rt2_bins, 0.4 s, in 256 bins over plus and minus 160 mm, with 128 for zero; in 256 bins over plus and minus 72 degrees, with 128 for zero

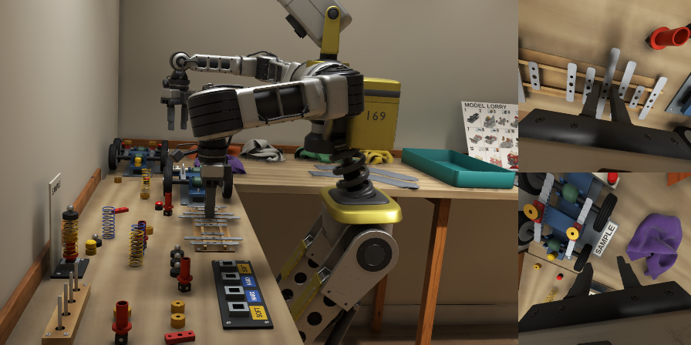R 430 -459 151, 0 0 -100, -68 -73 0, 44. L 305 94 29, 0 0 -100, 9 -100 0, 21. Base. Camera 291 1311 384, -8 -98 -21, -100 6 7

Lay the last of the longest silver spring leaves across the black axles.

0 128 128 128 128 128 128 153 128 128 124 128 128 128 206 128 128 128
